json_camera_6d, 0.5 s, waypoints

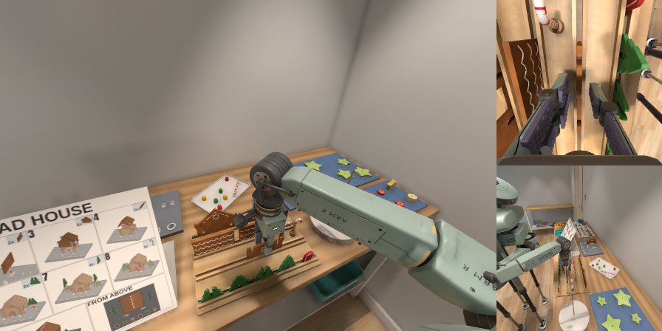R 48 220 485, 0 83 55, 33 52 -79, 26. Base. Head -24 33. Camera 1368, 0 -83 -55
{"arm": {"position": [0.048, 0.220, 0.485], "rotation": [0.943, -0.185, 0.276, 0.333, 0.520, -0.787], "gripper": 0.026}, "base": [0.000, 0.000, 0.000], "head": [-0.418, 0.584]}

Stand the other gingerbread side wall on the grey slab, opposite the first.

{"arm": {"position": [0.048, 0.220, 0.485], "rotation": [0.943, -0.186, 0.276, 0.333, 0.520, -0.786], "gripper": 0.007}, "base": [0.000, 0.000, 0.000], "head": [-0.418, 0.584]}
